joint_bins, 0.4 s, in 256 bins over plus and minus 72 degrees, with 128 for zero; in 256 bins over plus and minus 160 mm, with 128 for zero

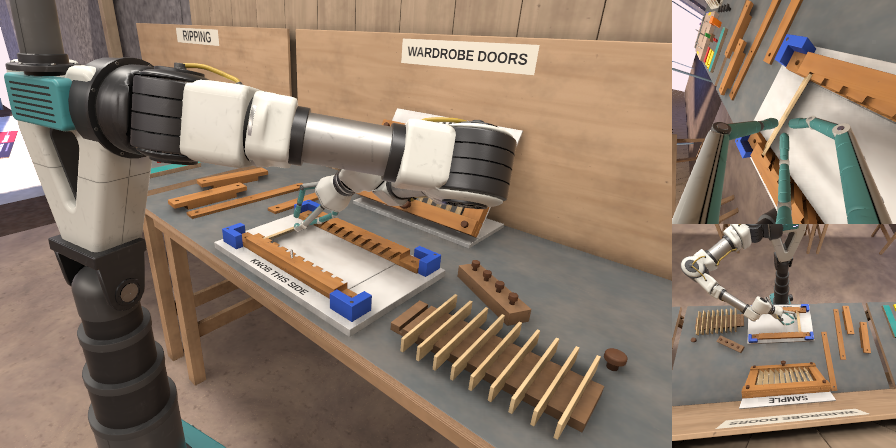R joints 79 67 -103 111 -62 31 -59, 481 -74 76, 17 72 -67, -18 -64 -74, 18, tips 0 -17 200, 13 8 199, -12 8 199. Torso joints 321. Base. Camera -351 -692 549, 77 47 -42, 53 -85 0

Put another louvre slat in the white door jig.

142 147 125 133 115 156 132 31 128 129 128 128 128 128 128 128 128 127 128 128 128
